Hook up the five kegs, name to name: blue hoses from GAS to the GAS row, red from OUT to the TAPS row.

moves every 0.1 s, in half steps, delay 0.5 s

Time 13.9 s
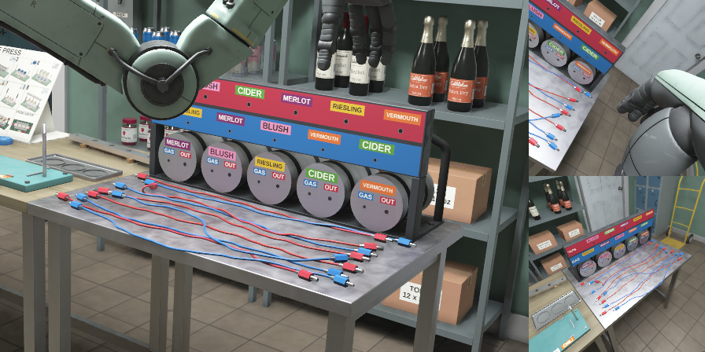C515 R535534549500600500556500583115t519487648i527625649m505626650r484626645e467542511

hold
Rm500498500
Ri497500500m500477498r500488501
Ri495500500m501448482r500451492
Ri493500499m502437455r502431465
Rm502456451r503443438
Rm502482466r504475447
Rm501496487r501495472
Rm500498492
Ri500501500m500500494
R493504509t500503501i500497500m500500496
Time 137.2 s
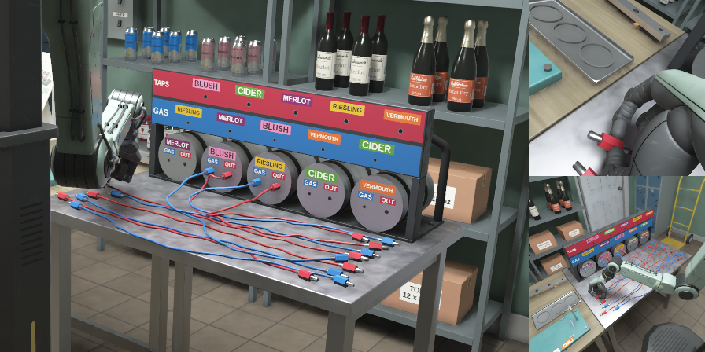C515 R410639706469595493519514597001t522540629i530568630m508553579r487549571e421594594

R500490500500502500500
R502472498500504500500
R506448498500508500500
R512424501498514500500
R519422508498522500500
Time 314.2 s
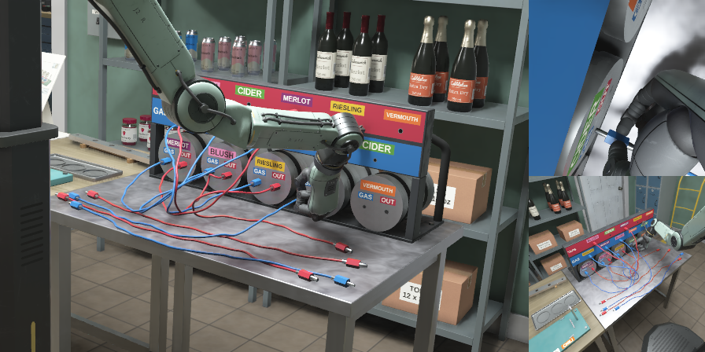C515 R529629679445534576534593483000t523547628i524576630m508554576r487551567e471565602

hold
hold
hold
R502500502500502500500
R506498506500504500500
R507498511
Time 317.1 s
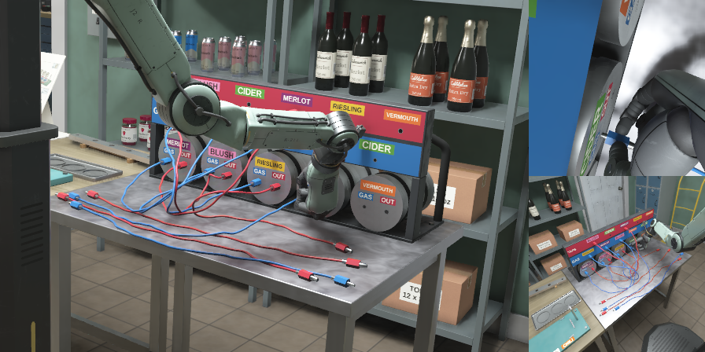C515 R531629682452534581531593480000t521548629i524576630m508554576r487551567e470566602

hold
hold
R504500500t505511494i502489495
R500502498t502504498i501496498
R500502498t499500500i500501500
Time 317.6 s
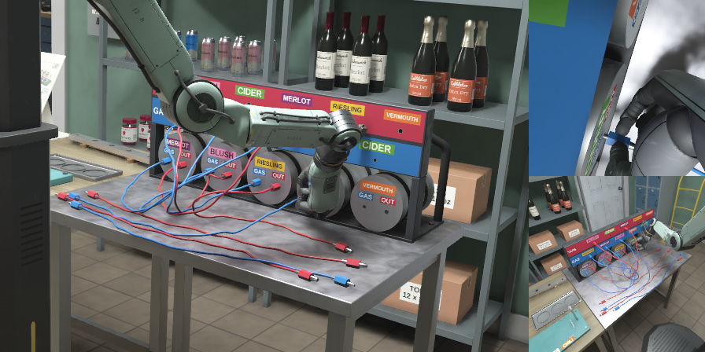C515 R531629682451534580531593479000t520548629i524576630m508554576r487551567e471565602

R498502496t500499500
R493504489502502500500t500499500i500501500
R485508483502504498500t500499500i500502500
R480508478502506498500t499497500i499503500
R480508478502506500500t499492499i499504500m500499504r500499503
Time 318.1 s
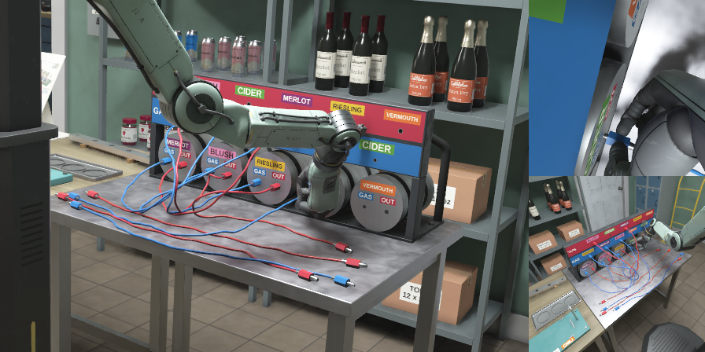C515 R531629682452534580531593479000t521547629i524576630m508554576r487551567e470566602

R487506487t500489500m500499507r500497507
Rt501492500i500501500m500500507r500497508
Ri500498500m500500507r500499507
Rt501502500i500498500m500499507r500500506
Rt501505500i501495500
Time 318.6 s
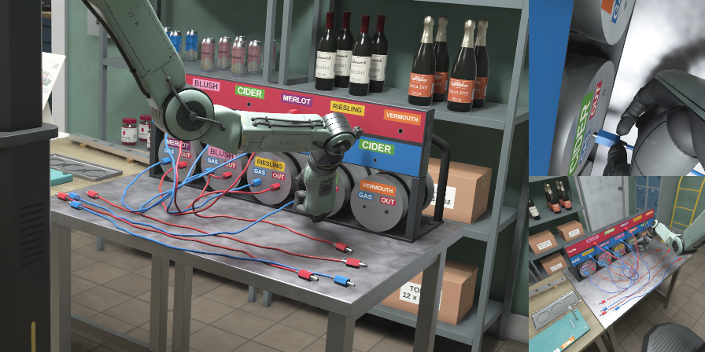C515 R529630679454534582532593479003t521544629i523579630m508554576r487551567e465569599

Rt501504500i501495500
Ri501495500
Ri500495500
Ri500495500
Rt500501500i500495500
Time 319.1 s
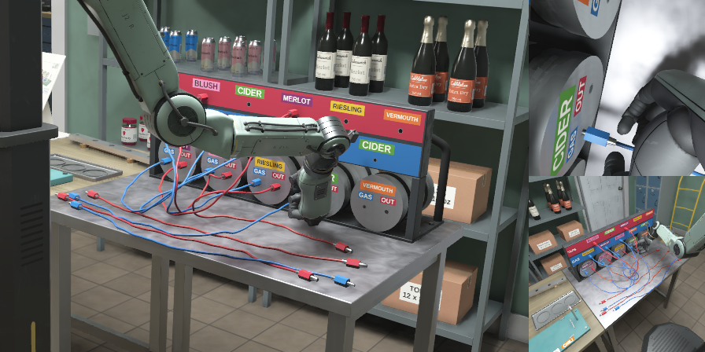C515 R527631677455533583531593479012t521535629i523580630m508553587r487548578e463571597

Rt500502500
Rt500504500i500498500
Rt500504500
Rt500501499i500498499
Rt500503498i501495498m500500498r500500498
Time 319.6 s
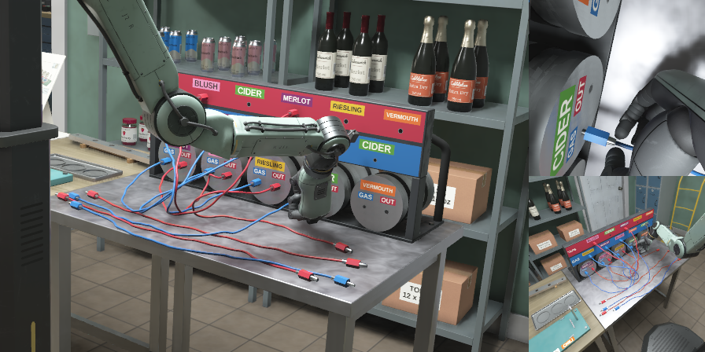C515 R527630677455533583531593479004t522539629i524572631m508552590r487548580e463571597

Rt501506497i502492497m500499496r500500496
R506498504
R509496511t499500501i499503501m500500502r500500502
R513496515i499504501
R517496519i499504501
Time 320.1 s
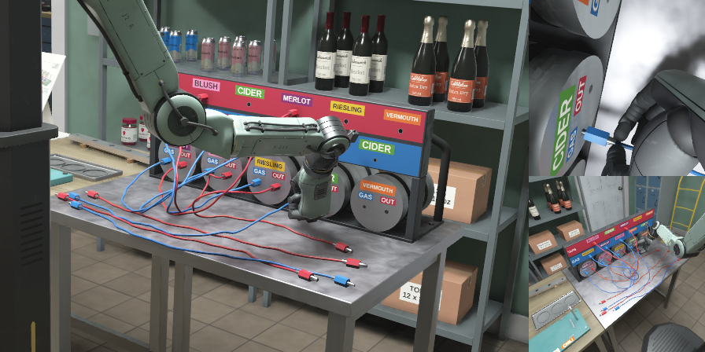C515 R527630677455533583531593479000t522543629i524568631m508552590r487548580e463571597

R518496522t501500501i499502501
R522492526
R520494526t501503499i500498499
R514498521t502505497i501494497m500500498r500500498
R511496517t502506497m500499496r500500496
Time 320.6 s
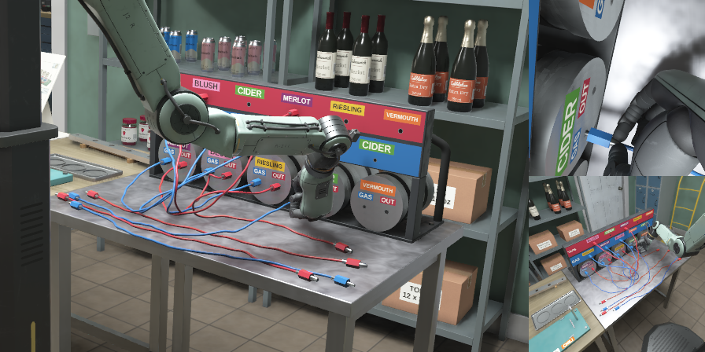C515 R528630678455533583530593479000t521544628i525568630m508552589r487548579e465570598

R511496515t502507497i501494497
R509496513i501493497m500500496r500500496
Rt502506498i501494498r500500498
R500498500t501502499i500498499m500500501r500500501
R493500489t501499500i500500499
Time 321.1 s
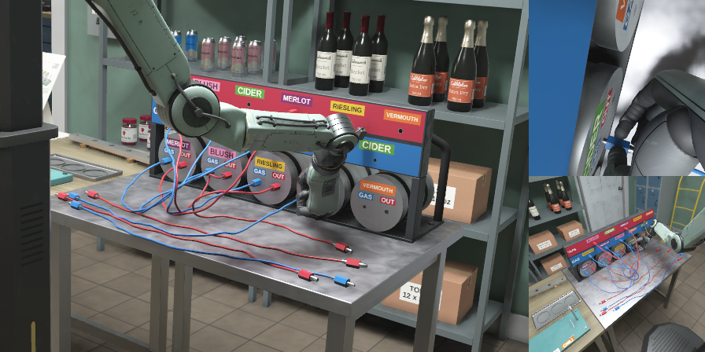C515 R532630682455533583531593479000t520543629i524572631m508552589r487548579e469566601

R487500483i500501500r500500502
R484502477t500498500i500501500m500500501
R484502477i500502500
R487502481t500496500i500503500
R493502489t500493500i499505500m500501502r500500501
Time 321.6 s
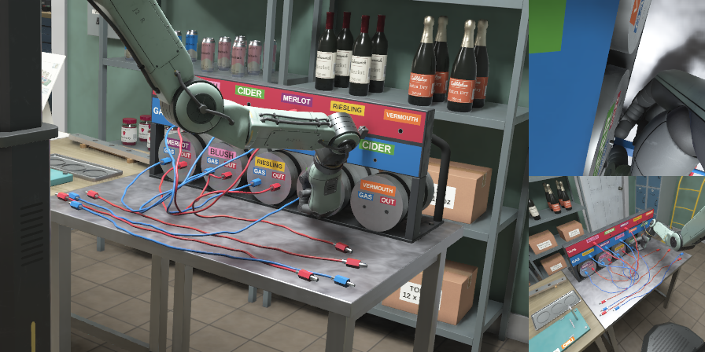C515 R533629683455533583531593479000t520543629i524572632m508552584r487548575e470566602

R498500498t501494500i499503500r500500502
R500500500500500500500m500501502r500500502
Ri500500499m500500502r500500502
R498500500
R490504497
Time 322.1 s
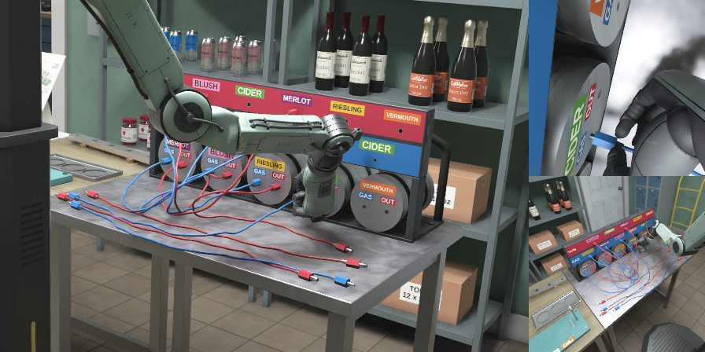C515 R529630678455533583531593479003t521540629i524575631m508551586r487548577e465569598

R484506495
hold
hold
R500500500
Rt500504499i500497500
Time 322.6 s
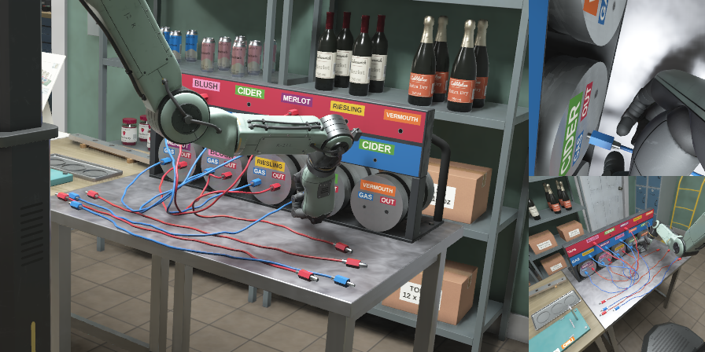C515 R529630677456533583531593479011t522535629i523578630m508552589r487548579e464570597

Rt501505499i501495500
hold
Rt500502500i500495500
Ri500495500
Rt500501500
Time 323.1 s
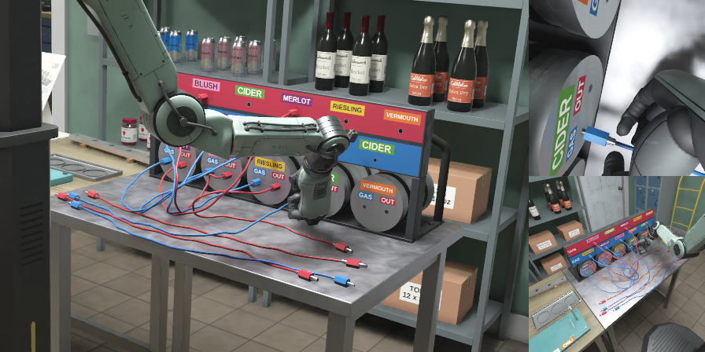C515 R527630677456533583531593479011t522535629i523578630m508552589r487548579e463571597

Rt500502500
Rt500504500i500499500
Rt500504500
Rt500502499i500497499m499500499
Rt500500501i500499500m499500500
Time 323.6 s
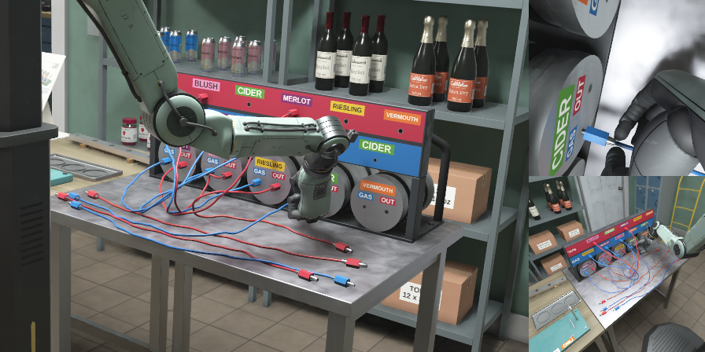C515 R527630677456533583531593479002t522540628i524570631m508552589r487548579e463571597

Rt500501500i500499500
R502498504i500501500
R507498509t500501500
R511498513
R513496515
R517496519i500499500
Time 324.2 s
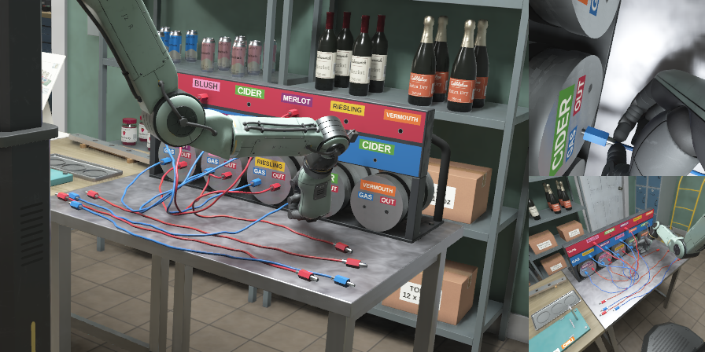C515 R527630677456533583531593479000t522544629i525568630m508552589r487548579e463571597

R520494524
R522492528t504501500i500498499
R522494530t507505499i501496498m500500497r500500498
R524496530m501500496r500500496
R525494534i501496498
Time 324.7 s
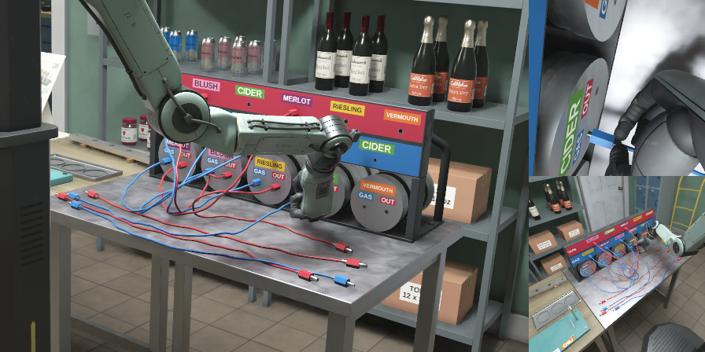C515 R529630679455533583530593479000t519544628i524570631m508552589r487548579e465569598

R522492532t512505500i501495498m500500496r500500496
Rt514506500i501494497m500500496r500500497
Rm500500496r500500497
Rt514507500i501493497m500500497r500501497
Rt515507499m500501497
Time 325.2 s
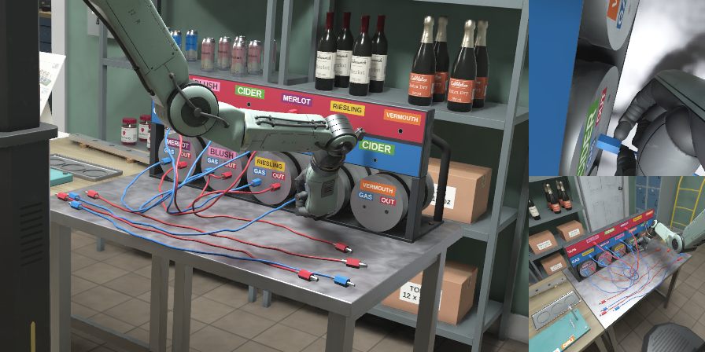C515 R532630681455533583530593479000t510544626i524570631m508552586r487548577e469567601

R514494523t513506500i501494497m500500499
R507496515t512500501i500499498m500500504r500499503
R502496506t511494503i499505499m500500507r500499507
R494498496t510491504i499507500m500500508r500499507
R491496489t510490504i499507501m500500506r500500505
R485502481t507495500m500500503
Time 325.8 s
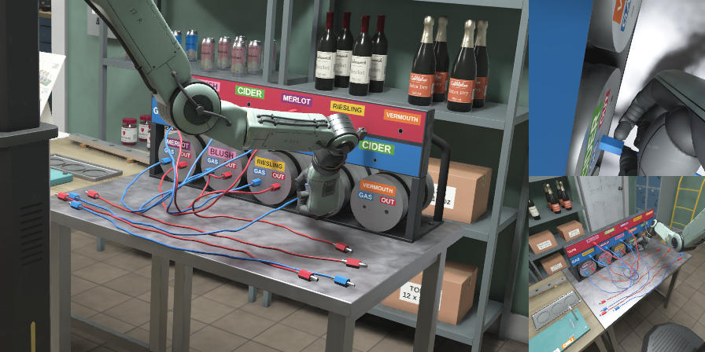C515 R532630681455533583530593479000t508544626i524570631m508553580r487549571e470566601

R487502483t504498499
R495500492t502500499
hold
hold
R500500500
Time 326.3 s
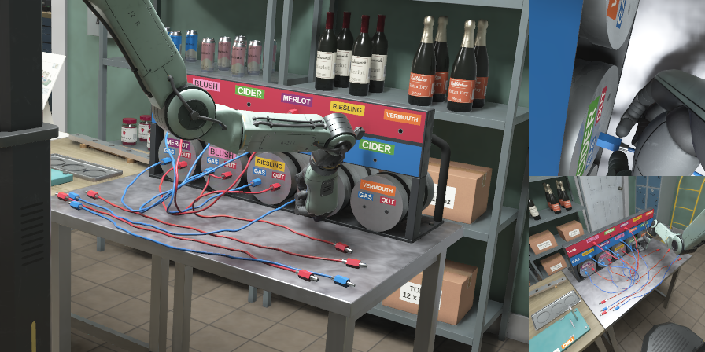C515 R531629680456533583531593479009t518536630i523577631m508552588r487548578e467568599

R503496492t500499500
R510492479
R511484463500502498500
R510476449498504496500
R503470442494506494500
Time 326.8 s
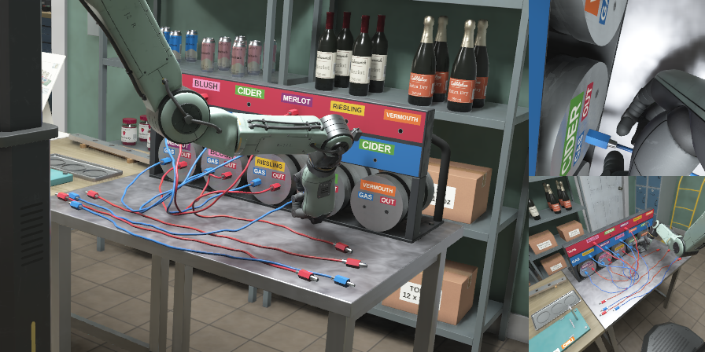C515 R529630678456533583531593479011t523535628i523578631m508552589r487548579e465570598

R495466441491512489500
R489466441487514487500
R497480442485516487500
R511496441483522485500
R519506441481524484500
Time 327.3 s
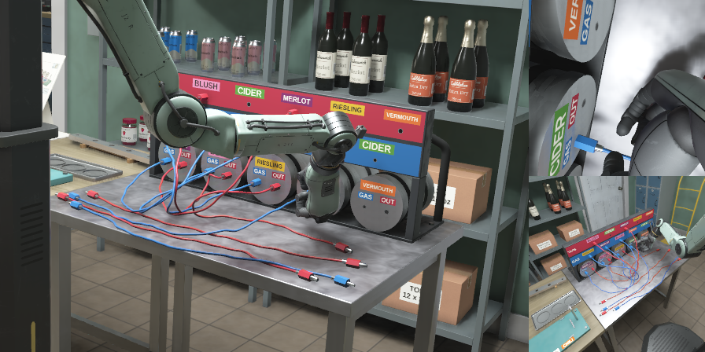C515 R532626670458535584532592478012t522534628i523578631m508552589r487548579e463571594

R518508445479524484500
R516508451477524486500
R513508457477524488500
R511506459477526488500
R509508461477528490500
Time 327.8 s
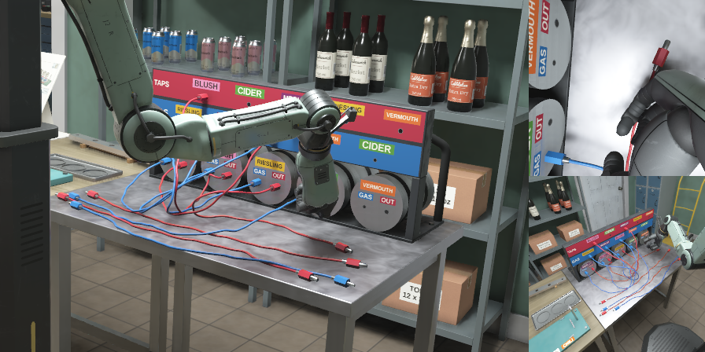C515 R533621652479552583539582459012t522534628i523578631m508552589r487548579e448578586

R507506464477526492500
R505506466477526492500
R507506468476526494500
R506504470476526496500
R508504471476526496500
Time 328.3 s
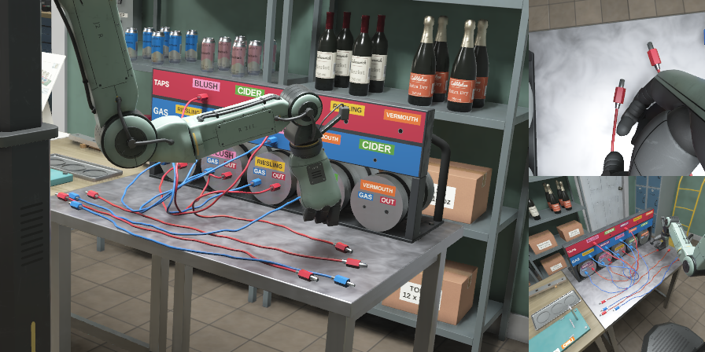C515 R538623639502568573536568436012t522534628i523578631m508552589r487548579e442580585

R510504471476526498500
R512502473474526500500
R516500473474526502500
R516502475474524502500
R518502473474524504500
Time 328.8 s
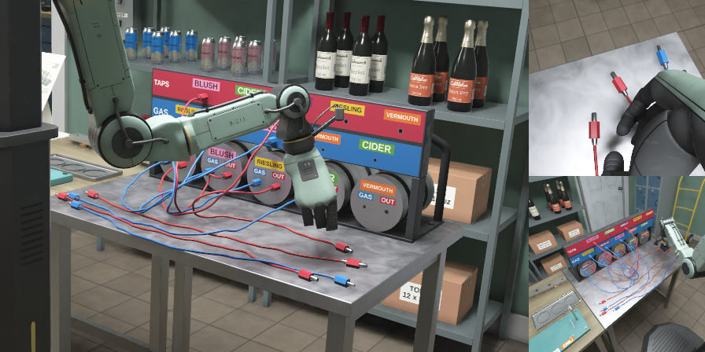C515 R540625628523581553521549416012t522534628i523578631m508552589r487548579e441580587

R520500476473524506500
R522498476475524506500
R522510480477524506500
R517526483479524506500
R511536489485520507500
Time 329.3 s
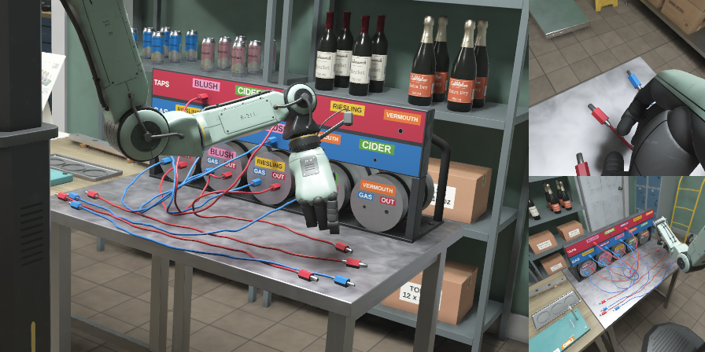C515 R545627619533591525499527404012t522534628i523578631m508552589r487548579e448577592

R504538494492516503500
R500526498496510502500
R498510500
hold
hold
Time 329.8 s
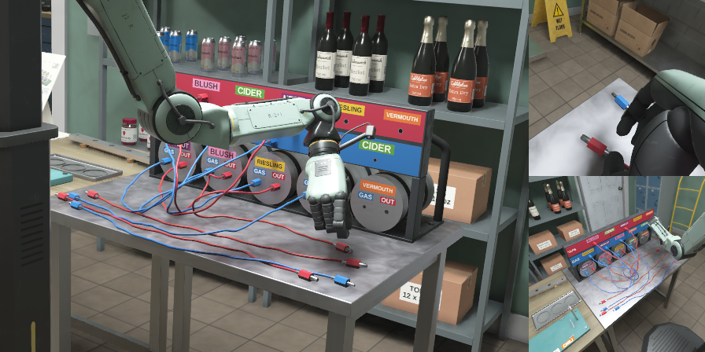C515 R550630612530595497475504403012t522534628i523578631m508552589r487548579e462570601

R502502500
R504510494500502500500
R507520489500506500500
R507526487502506500500
R507526491502504500500
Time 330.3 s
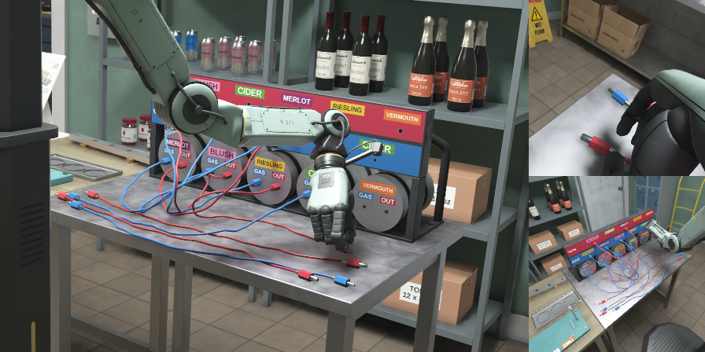C515 R550635611527596490468500405012t522534628i523578631m508552589r487548579e468566604

R502524494
R500520500
R500512502
hold
hold
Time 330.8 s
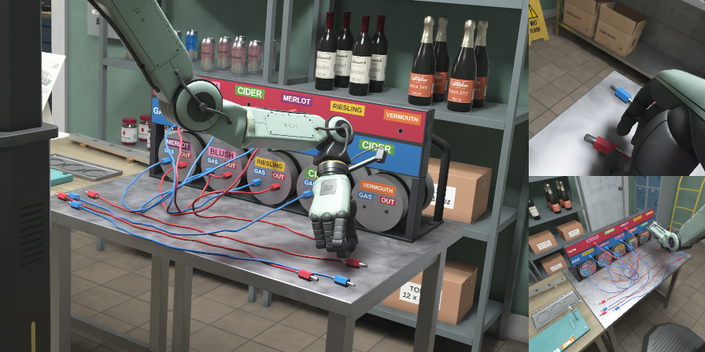C515 R552639609527596490465500406012t522534628i523578631m508552589r487548579e470565604

Rt500501500i500498500
Rt500505500i501495500
Ri501495500
Ri501495500
Ri501495500
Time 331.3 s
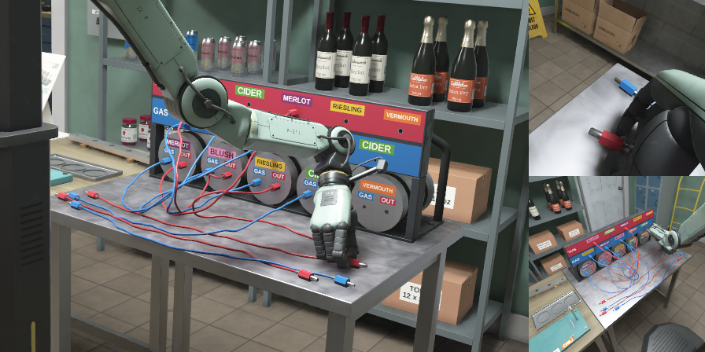C515 R552644608527596490464500407012t522534628i523578631m508552589r487548579e472563605

Rt499501500i500495500
Rt500498500i500499499
Rt500501499i500497498m500500499r500500499
R500498500t501502498m500500497r500500497
R500490500t501504499i501496499
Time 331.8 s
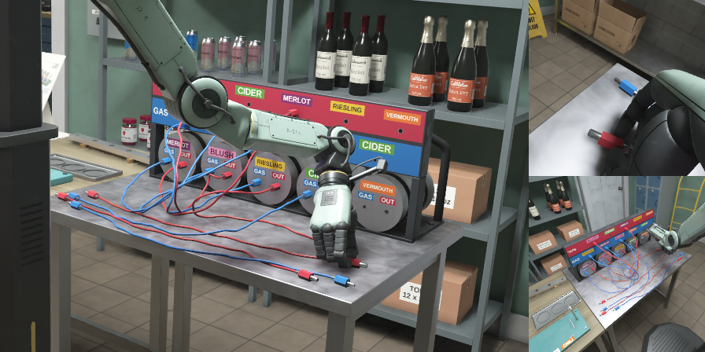C515 R552644608527596490464500407004t523539629i524572631m508552589r487548579e472563605

R498480500m500500497r500501497
R498474500t500504499
R500476500t500504499m500500498
R500486498i500496499
R500496498t500504499
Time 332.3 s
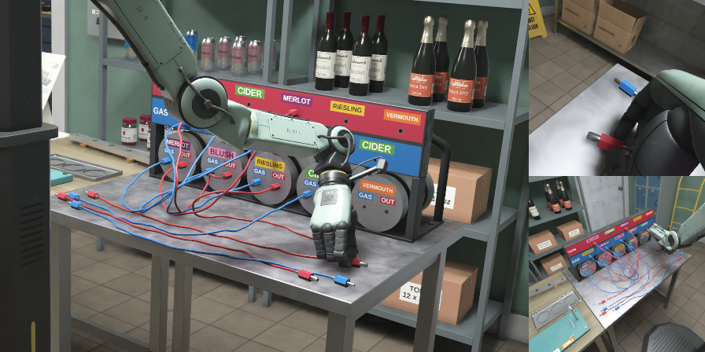C515 R552643608527596490464500407003t522538628i524569630m508552587r487548577e472564605

hold
Rt501505498i501496498
R500498500
R498484502502498498500
R496466502504492498500
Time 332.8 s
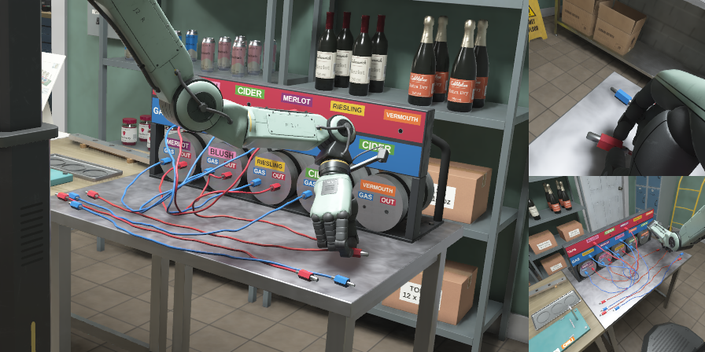C515 R552638608527596490464500407002t522539629i525569631m508552584r487549575e470565604

R492448503506488496500
R488438505506484496500
R487442515508480497500
R489454535510474495500
R490466553510468495500
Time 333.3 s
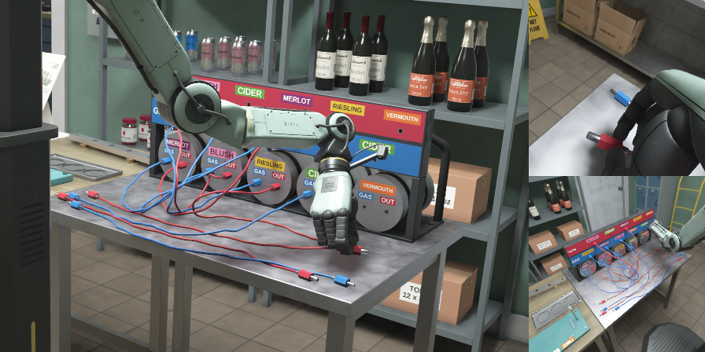C515 R552636608528596492465502406002t522539629i525569631m508552584r487549575e469566603

R491478565510466497500
R492486570510466497500
R494488576510468497500
R496488580510468497500
R499488584508466497500
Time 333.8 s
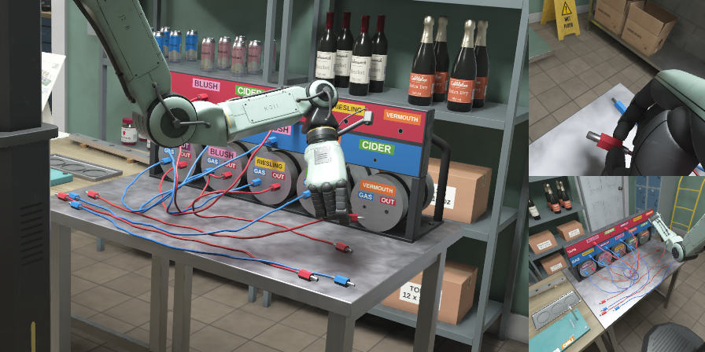C515 R549621614532595506485511402002t522539629i525569631m508552584r487549575e459572599

R499490584508466499500
R498492580508466499500
R491498567508466499500
R484502555508464499500
R477506540508464501500
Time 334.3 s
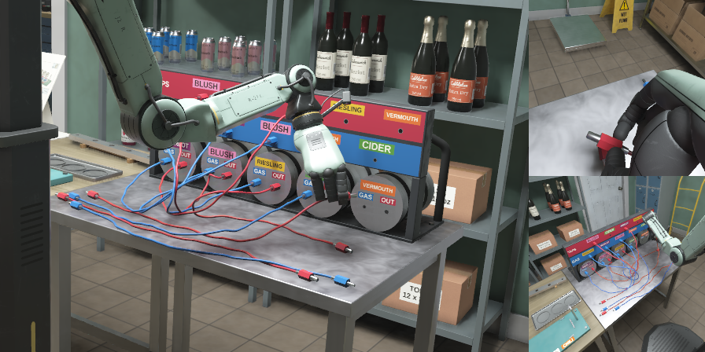C515 R547617636530592524517520403002t522539629i525569631m508552584r487549575e453574601

R471510532506466502500
R468516524506466502500
R469524518506466500500
R481536515506468500500
R499552516504468502500
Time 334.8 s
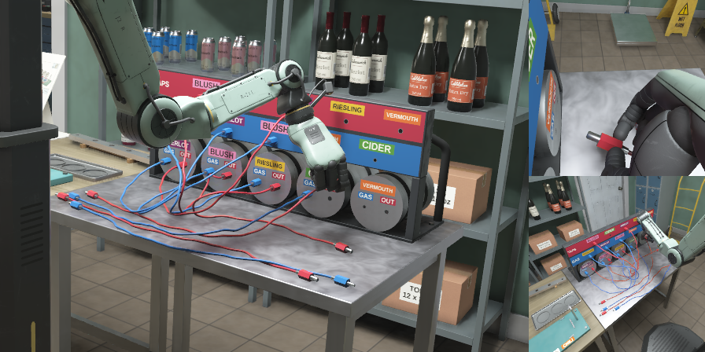C515 R544616656520590538548525416002t522539629i525569631m508552584r487549575e451574603

R511556515504474502500
R515546513502482500500
R511528509502490500500
R504510502502496500500
hold
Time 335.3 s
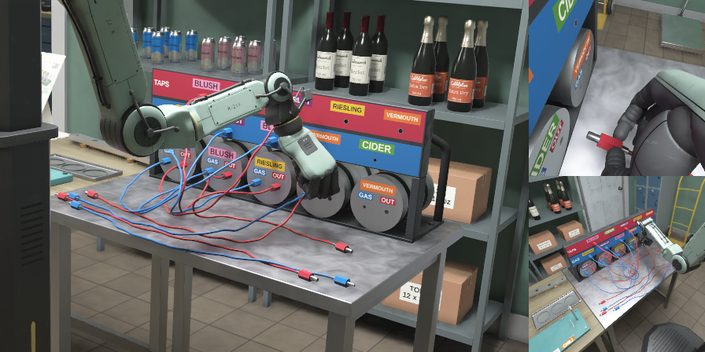C515 R537623662504588547572530437002t522539629i525569631m508552584r487549575e445577598

R500500498
hold
R504500504498500500500
R511500511496498502500
R513500515496496502500
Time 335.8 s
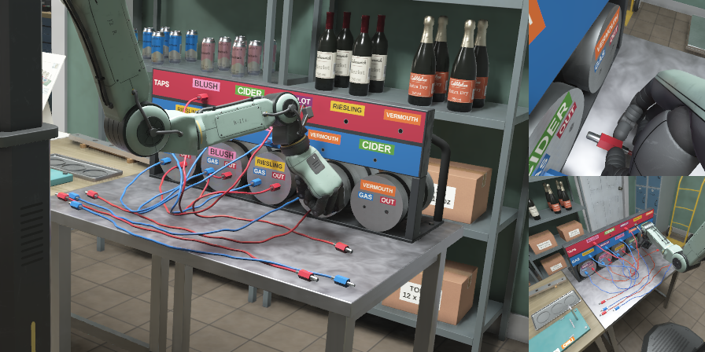C515 R539632665497588548579531447002t522539629i525569631m508552584r487549575e446577597

R511502513
R509500513
R507500511
R505498508
R505498508
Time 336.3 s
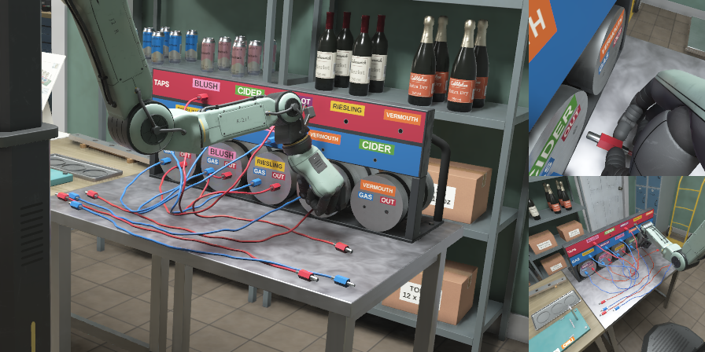C515 R541632667496589546579531448002t522539629i525569631m508552584r487549575e449576600

R503500508
R502500504
hold
hold
hold
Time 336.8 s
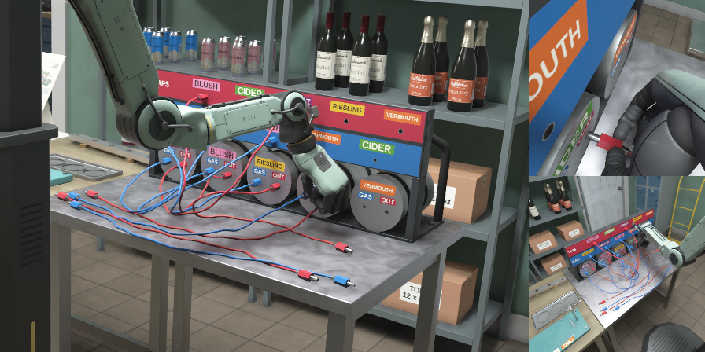C515 R542632669496589546580531448002t522539629i525569631m508552584r487549575e451574602

R502494504t502505499
R504490506502500498500
R505492508504502498500
R507496511504502498500t502505498i500495498
R507496513
